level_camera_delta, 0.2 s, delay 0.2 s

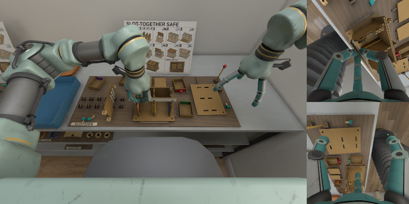R 334 365 323, 0 100 0, -51 0 -86, 142, tips 0 -82 147, 71 41 147, -71 41 147. L -55 402 301, 0 100 6, 2 -6 100, 3, tips 0 12 146, 5 -5 146, -7 -5 145. Base. Head 0 54. Camera 563, 0 82 58, 100 0 0

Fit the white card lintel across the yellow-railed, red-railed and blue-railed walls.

R500500500 L500513499500499500497t500489494i489509492m511507493 B500500500
